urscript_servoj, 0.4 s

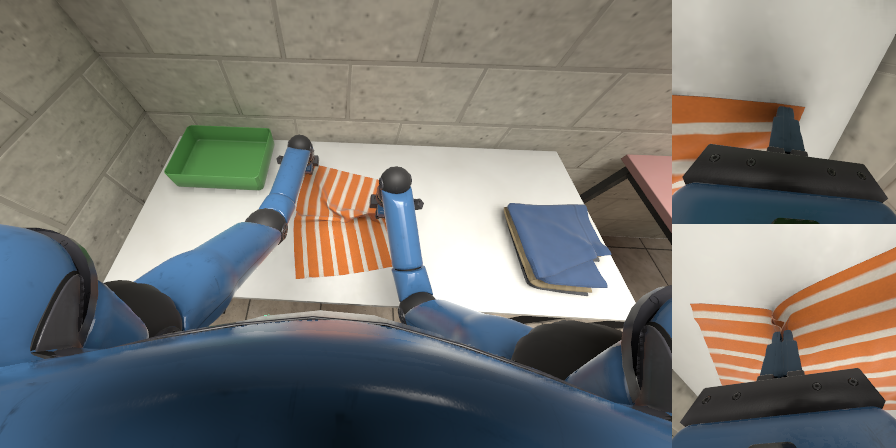R joints -15 12 107 -2 -110 -77, 510 -109 78, 17 0 -99, -99 -1 -17, 3. L joints -5 39 51 -3 -65 -84, 741 169 16, 41 1 -91, 91 1 41, 0. Torso joints 657. Base. Head 5 62. Camera 93 5 764, 47 4 -88, 9 -100 0
servoj([-0.2644, 0.2110, 1.8739, -0.0434, -1.9174, -1.3362]) # right
rq_move(248) # right
servoj([-0.0829, 0.6743, 0.8820, -0.0445, -1.1338, -1.4650]) # left
rq_move(255) # left
set_torso([0.657])
set_base([0.000, 0.000, 0.0000])
set_head([0.0863, 1.0815])

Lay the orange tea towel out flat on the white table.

servoj([-0.2641, 0.2135, 1.8707, -0.0429, -1.9181, -1.3363]) # right
rq_move(244) # right
servoj([-0.0770, 0.7640, 0.7081, -0.0436, -1.0507, -1.4687]) # left
set_base([0.000, 0.000, 0.0001])
